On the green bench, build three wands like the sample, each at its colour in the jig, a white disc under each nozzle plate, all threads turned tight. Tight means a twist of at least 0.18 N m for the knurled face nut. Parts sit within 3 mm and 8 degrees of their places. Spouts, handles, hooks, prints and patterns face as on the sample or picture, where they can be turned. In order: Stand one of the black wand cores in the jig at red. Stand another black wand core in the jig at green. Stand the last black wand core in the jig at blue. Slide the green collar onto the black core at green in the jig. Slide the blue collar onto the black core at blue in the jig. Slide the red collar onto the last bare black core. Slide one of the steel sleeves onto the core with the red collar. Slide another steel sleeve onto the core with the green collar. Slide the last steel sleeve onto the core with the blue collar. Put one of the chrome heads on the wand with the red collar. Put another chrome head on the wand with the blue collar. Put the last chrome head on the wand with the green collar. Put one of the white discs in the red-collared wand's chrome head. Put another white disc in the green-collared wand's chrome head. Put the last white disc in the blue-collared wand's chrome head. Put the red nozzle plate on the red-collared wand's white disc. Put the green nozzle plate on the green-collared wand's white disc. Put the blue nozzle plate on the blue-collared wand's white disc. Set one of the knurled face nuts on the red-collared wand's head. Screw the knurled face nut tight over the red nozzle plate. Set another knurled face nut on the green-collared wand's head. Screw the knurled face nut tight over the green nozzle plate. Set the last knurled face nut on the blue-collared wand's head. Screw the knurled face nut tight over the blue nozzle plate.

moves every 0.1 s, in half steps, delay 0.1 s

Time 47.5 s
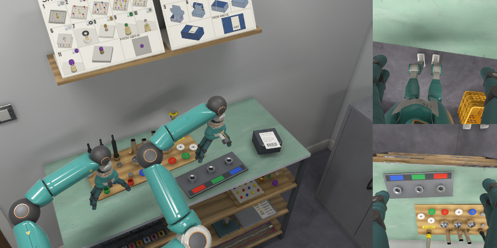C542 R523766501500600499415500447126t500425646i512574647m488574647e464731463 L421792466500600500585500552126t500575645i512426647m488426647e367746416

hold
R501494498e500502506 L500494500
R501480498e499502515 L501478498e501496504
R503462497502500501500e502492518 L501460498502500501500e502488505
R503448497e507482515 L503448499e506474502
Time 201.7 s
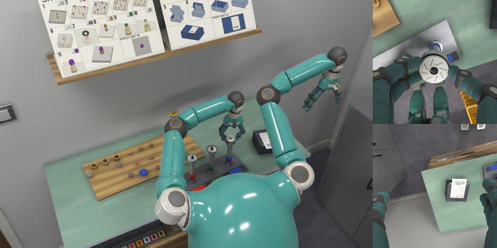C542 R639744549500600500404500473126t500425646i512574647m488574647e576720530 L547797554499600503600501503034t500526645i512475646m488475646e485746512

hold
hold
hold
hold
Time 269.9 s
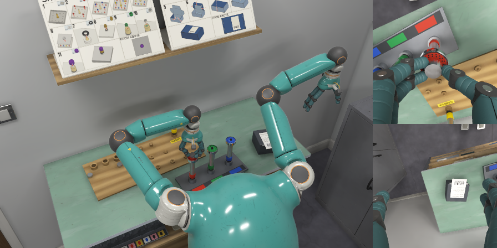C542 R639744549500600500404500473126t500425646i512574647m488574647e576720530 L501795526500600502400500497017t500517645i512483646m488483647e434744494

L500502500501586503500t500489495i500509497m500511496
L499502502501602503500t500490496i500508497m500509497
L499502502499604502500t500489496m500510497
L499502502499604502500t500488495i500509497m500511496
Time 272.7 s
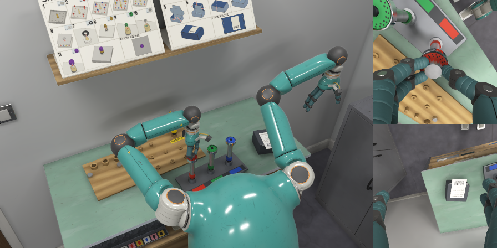C542 R639744549500600500404500473126t500425646i512574647m488574647e576720530 L502796526500600502469502405017t500517645i512483646m488483646e434752496

L500502500499596502500
L499502502499560502500
Lt500488496i500510497m500512496
L500500500500504500500t500486495i500511496
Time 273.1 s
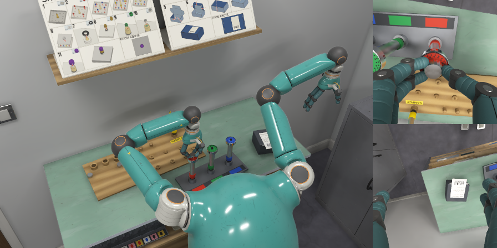C542 R639744549500600500404500473126t500425646i512574647m488574647e576720530 L501796526500600502413501451016t500517645i512484646m488483646e434754496

Lm500513495
hold
Lt500491497i500507498m500508497
L500502500500496500500t500497499i500502499m500503499
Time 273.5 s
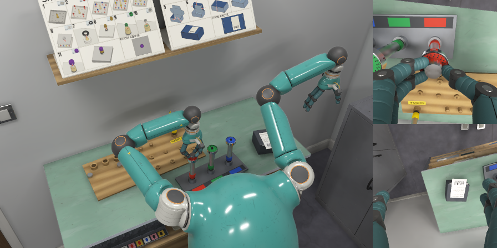C542 R639744549500600500404500473126t500425646i512574647m488574647e576720530 L501796526500600502412501453017t500517645i512484646m488483646e434754496

L500502500500492500500t500501500i500499500m500499500
L500502500500476500500t500502500i500498500m500498500
L500502500501452498500t500503500i500497500m500497500
L502500501501426498500t500504500i500496500m500496500
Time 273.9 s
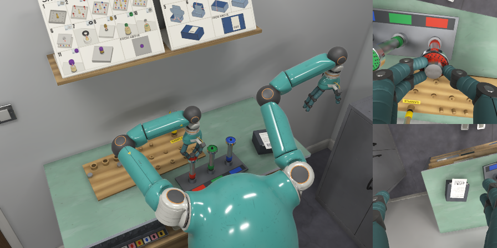C542 R639744549500600500404500473126t500425646i512574647m488574647e576720530 L502796526500600502419501441021t500519645i512482646m488481647e434754496

L502500501501404498500t500505500i500495500m500496500e499484496
L503500499501394498500t500503500i500497500
L503498499501392498500
L502502501499394497500i500499500
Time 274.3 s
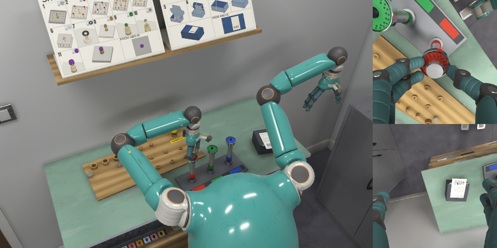C542 R639744549500600500404500473126t500425646i512574647m488574647e576720530 L502796526500600503468503405030t500524646i512477646m488477647e434751496

L501500503501394498500
L502500501501392498500e501482498
L500498500501392496500
L500498500501392496500
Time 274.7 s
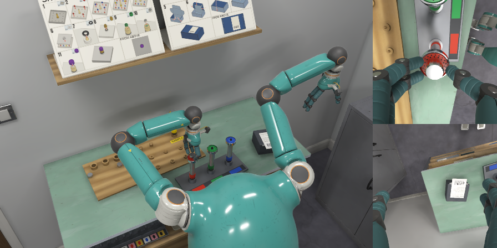C542 R639744549500600500404500473126t500425646i512574647m488574647e576720530 L502796526499600503554502416030t500524646i512477646m488477647e435748496

L501500503501394498500
L501500503499394497500
L499500502499394497500e501484496
L497500501501392498500
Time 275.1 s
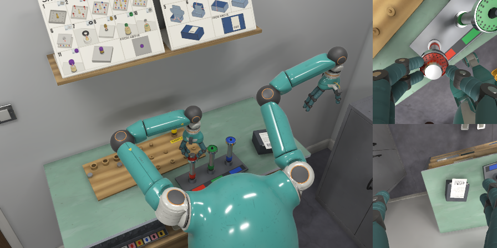C542 R639744549500600500404500473126t500425646i512574647m488574647e576720530 L502796527500600503596501471030t500524646i512477646m488477647e435746495

L499498502501394498500
L499500502501394498500
L499500502501392498500e498480493
L497500501501392498500
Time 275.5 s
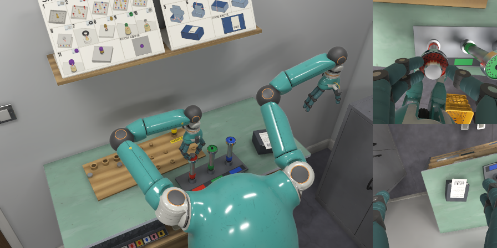C542 R639744549500600500404500473126t500425646i512574647m488574647e576720530 L502795527499600503583499556030t500524646i512477646m488477647e435743494

L497500501501392498500
L497500501501392496500
L496500499501392496500
L496500499499392497500
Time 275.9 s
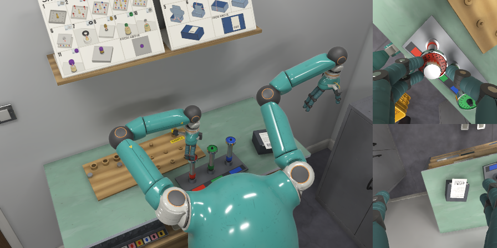C542 R639744549500600500404500473126t500425646i512574647m488574647e576720530 L502795527500600503516497599030t500524646i512477646m488477647e435739493

L498500499499392497500e504480495
L498500499501394498500
L499498497501394498500
L499498497501392498500
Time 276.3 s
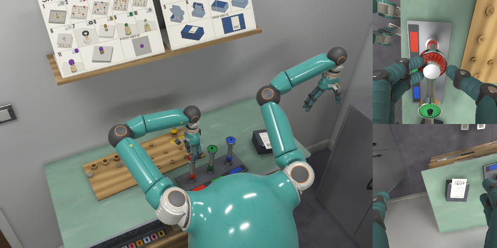C542 R639744549500600500404500473126t500425646i512574647m488574647e576720530 L501796527500600503449497586030t500524646i512477646m488477647e435735491

L499500497499392497500
L501500498499392496500e505480493
L501500498501398498500
L501498498501438498500
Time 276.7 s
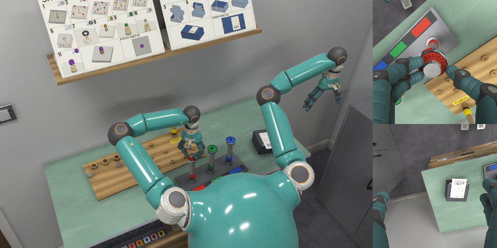C542 R639744549500600500404500473126t500425646i512574647m488574647e576720530 L501795526500600503401500513030t500524646i512477646m488477647e435732490

L501502498500478500500
hold
L500500500500500500500
Lt500496500i500504500m500504500
L500500500500502500500t500495500m500505500
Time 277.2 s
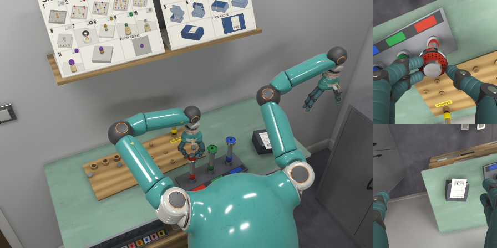C542 R639744549500600500404500473126t500425646i512574647m488574647e576720530 L501795526500600503400500494030t500524646i512477646m488477647e436730490

L499500502500508500500t500495500i500504500m500505500
L499500502500526500500t500495500i500504500m500505500
L500500500500548500500t500495500i500504500m500505500
L500500500499572502500t500499500i500500501m500501500
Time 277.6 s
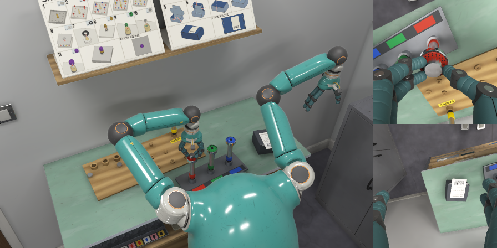C542 R639744549500600500404500473126t500425646i512574647m488574647e576720530 L501795526500600503400500500021t500519646i512480646m488481647e435731490

L499500502499592502500t500495498i500504499m500504499
L501500503501602503500t500490496i500508497m500507497e500514506
L501502503501604503500t500487495i500511496m500510496
L502500501499606502500t500488495
